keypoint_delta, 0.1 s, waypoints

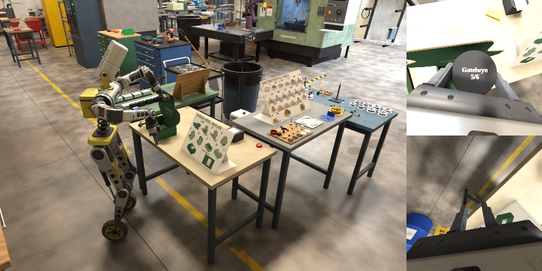R -307 943 1633, 17 99 0, -1 0 100, 32. L -308 800 2078, 46 88 11, 22 0 -98, 90. Base. Camera 1120, 0 48 88, 100 0 0

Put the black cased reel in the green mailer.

R500500500499499499499500499 L503616501500499504501500495 B500500500
